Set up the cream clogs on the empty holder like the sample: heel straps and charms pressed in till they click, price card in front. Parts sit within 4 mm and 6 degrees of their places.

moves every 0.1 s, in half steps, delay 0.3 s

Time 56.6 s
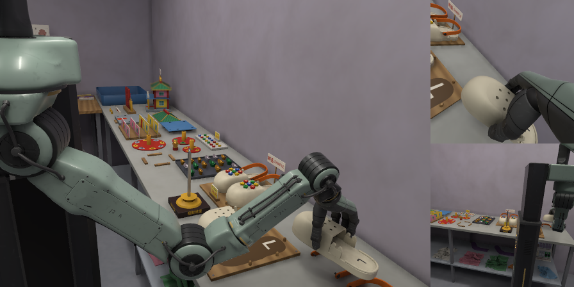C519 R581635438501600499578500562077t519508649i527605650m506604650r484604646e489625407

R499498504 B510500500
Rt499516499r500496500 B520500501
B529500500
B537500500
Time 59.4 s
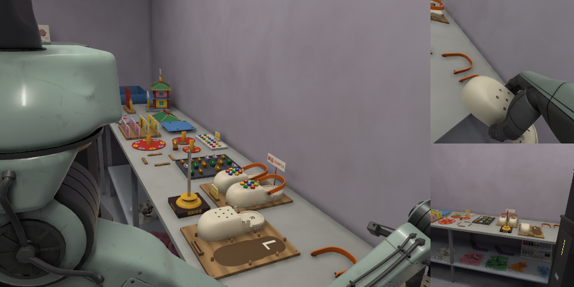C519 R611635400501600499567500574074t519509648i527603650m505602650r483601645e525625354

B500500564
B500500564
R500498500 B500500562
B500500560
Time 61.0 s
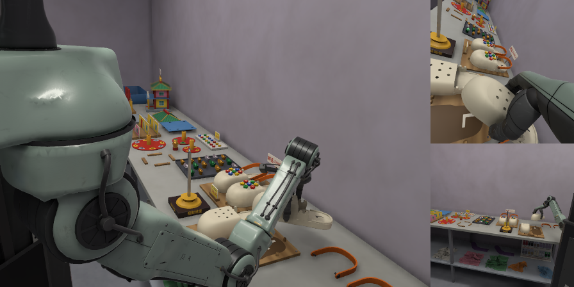C519 R560635480501600499520501598074t519509648i527603650m505602650r483601645e510625396

R477506491500488500500
R455514482500474500500
R443518478500468500500
R438520475500466500500
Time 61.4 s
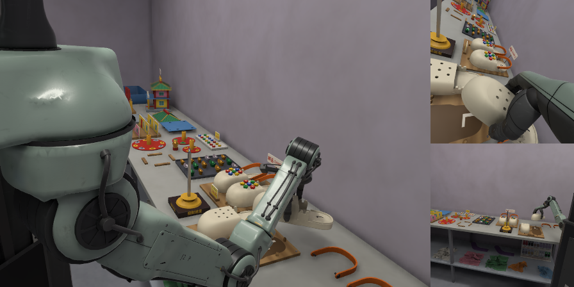C519 R558636479501600499516501599074t519509648i527603650m505602650r483601645e509626396

R438520475500464500500
R438520475500464500500
R436520474498464500500
R438522475498464500500
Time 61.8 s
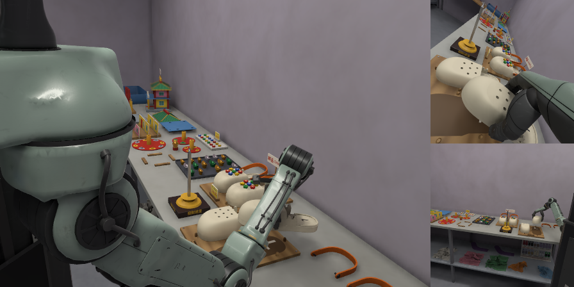C519 R545640473503600500491500600074t519509648i527603650m505602650r483601645e505632391

R445526478500468502500
R455532482500474502500
R472534488500484502500
R489534496500492502500
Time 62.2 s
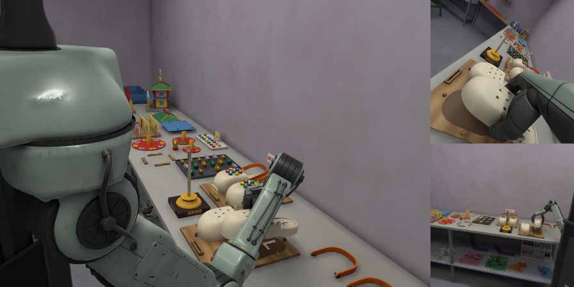C519 R532646468503600501465501594074t519509648i527603650m505602650r483601645e500637388

R496520499
hold
hold
hold
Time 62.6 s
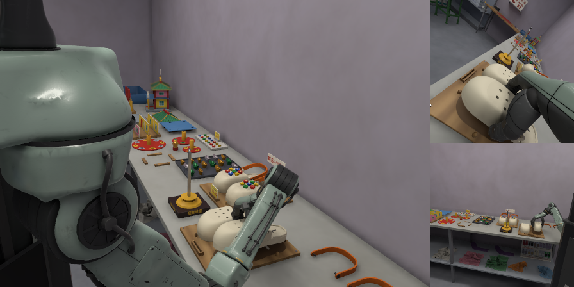C519 R528652467502600501457500590074t519509648i527603650m505602650r483601645e497640385

hold
hold
R500498502
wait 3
R500506500501500496500
R500512498502500492500
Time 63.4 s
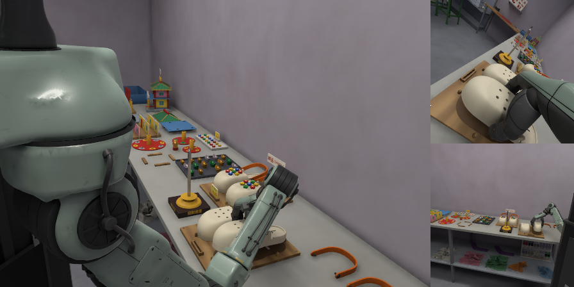C519 R528652467502600501457500590074t519509648i527603650m505602650r483601645e497640386

R500512498504500493500
R500512500504498493500
R500516500
R500520500502500498500
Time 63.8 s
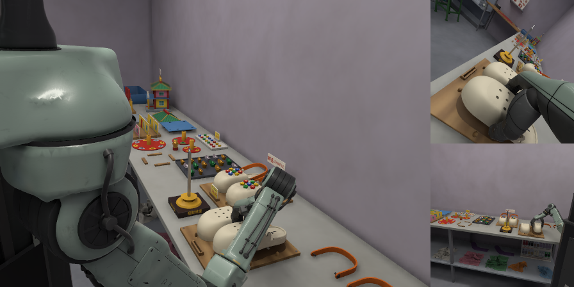C519 R528654467506600502457501590074t519509648i527603650m505602650r483601645e495641384

R500522498
R500520498
R500512500
hold
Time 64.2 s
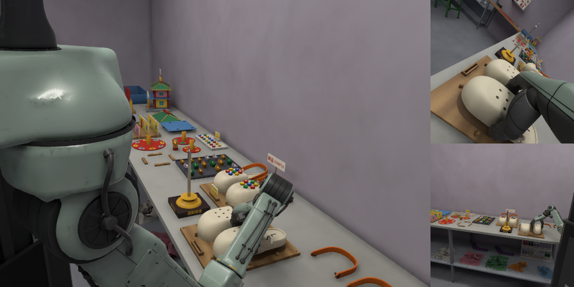C519 R528659467508600504457500590074t519509648i527603650m505602650r483601645e494643382

hold
Rt499511500i500497500m501494499
Rt500504500i500499500m500498500r500499500
Rt500499500i500501500m500501500r500501500
hold
Ri500501500m500501500r500501500
Rt500501500i500501500m500501500r500502500
Rt500499500i500503500m500503500r500504500
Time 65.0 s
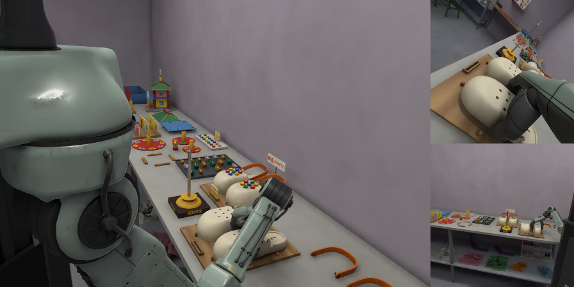C519 R528660467508600504457500590079t519506648i527604650m505604650r483602645e493644382

Rt500495500i500507500m500507500r500509500
Rt500491500i500511500m500511500r500511500
Rt500489500i500511500m500511500r500511500
Rt500490500i500510500m500510500r500510500
Rt500495500i500505500
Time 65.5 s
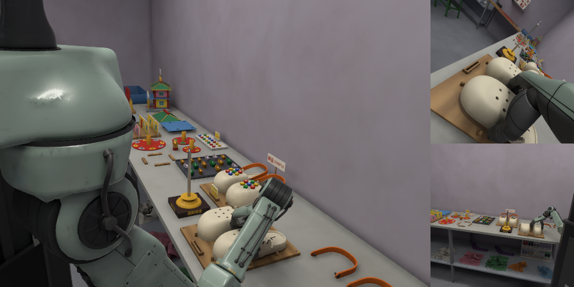C519 R528660467508600504457500590092t519501648i527612650m505611650r483611645e493644382

Ri500501500m500505500
hold
R500498500m500503500
R500480500m500503499
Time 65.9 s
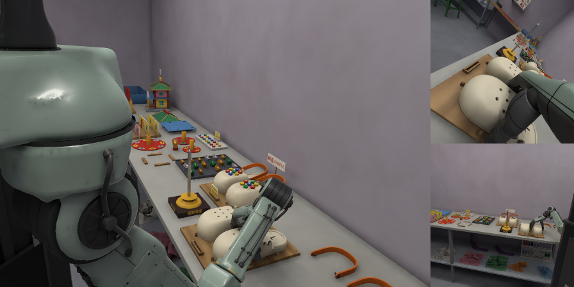C519 R529660467508600504457500590110t519491648i527621650m505620650r483621646e493644382

R500458500
R498444500m499502499
R498444500m500499500
R500450500
R500462500
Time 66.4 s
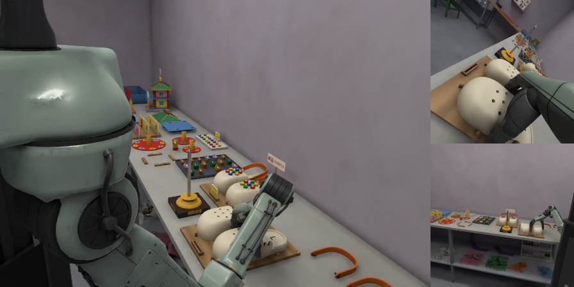C519 R529654467509600504457500590111t519492648i527621650m505622649r483621646e495641384

R500480500
Rm500499500
R500500500
hold
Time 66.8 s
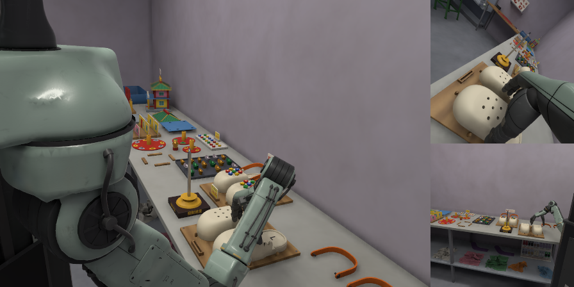C519 R528644467509600504457500590110t519492648i527621650m505622649r483621646e498639387

hold
Ri499501500m500492500r501498500
Rt500498500i496502499m500464492r500478499
Rt500496500i494503499m501440467r501442481
Rt500496499i494503498m502445447r502434451
Rm501471456r503456438
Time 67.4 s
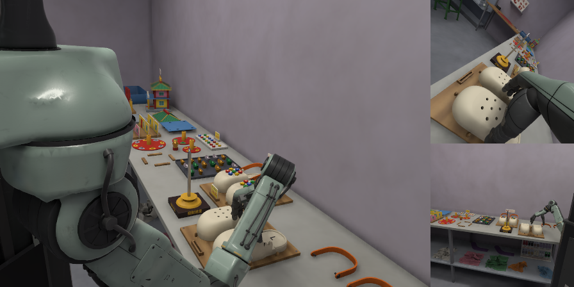C519 R528644467508600504457500590104t519491648i526622650m505607648r484615646e498639387

Rm501492478
Rm501497492
Rm501499494r500500495
hold
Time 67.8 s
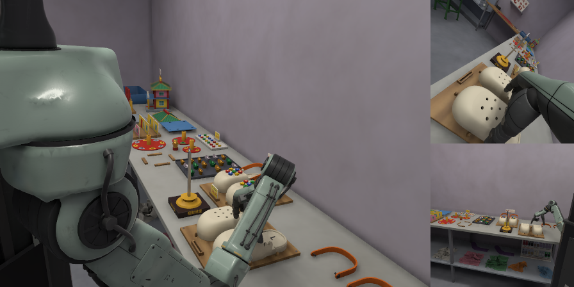C519 R528644467508600504457500590083t519487647i520625648m507553596r486549584e498639387

R522492494
R554480487
R577482482
R593494477500498498500
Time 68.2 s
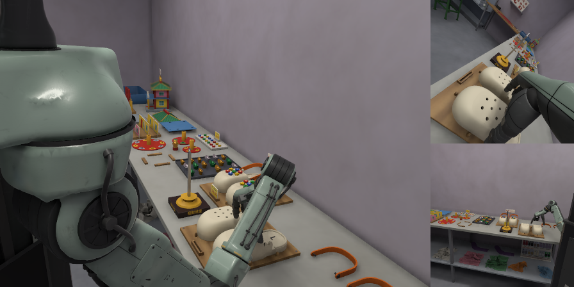C519 R530644467509600504457500590082t519487647i520625648m508552590r486549580e499638387

R597502476
R597504476
R596506473500500498500
R597506467501500496500
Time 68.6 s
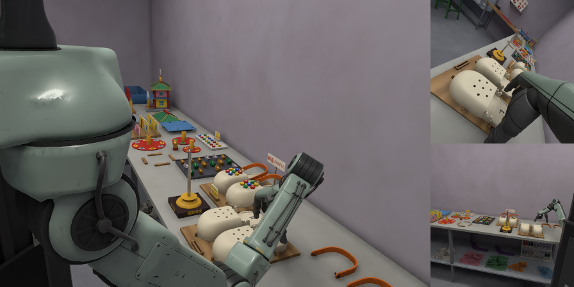C519 R550642462509600504456500590082t519487647i520625648m508552590r486549580e510632387

R594506463
R591506458501498496500
R586506451
R581504444502500498500
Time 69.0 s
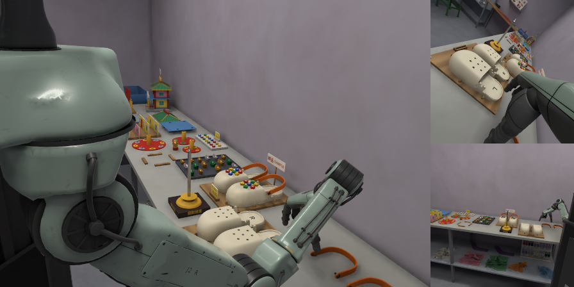C519 R571643455510599504456500590082t519487647i520625648m508552590r486549580e521625384

R577504436502500498500
R572506429501500496500
R566514428
R564524430500498498500
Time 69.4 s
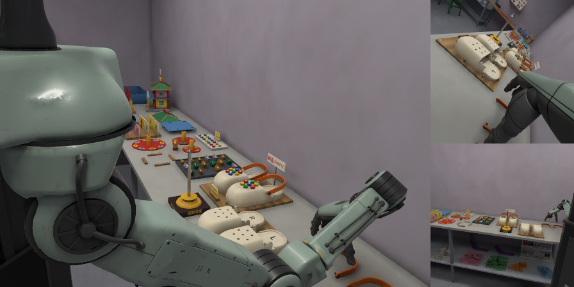C519 R590644443510599506455500589082t519487647i520625648m508552590r486549580e531618378

R553538442500498498500
R538552457
R519554475
R508542489
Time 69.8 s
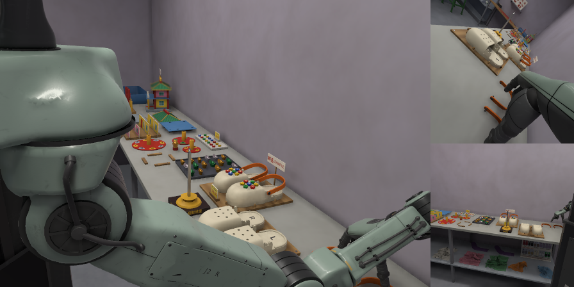C519 R604650428512599507454500589082t519487647i520625648m508552590r486549580e538614370

R502524498
R500510500
hold
hold
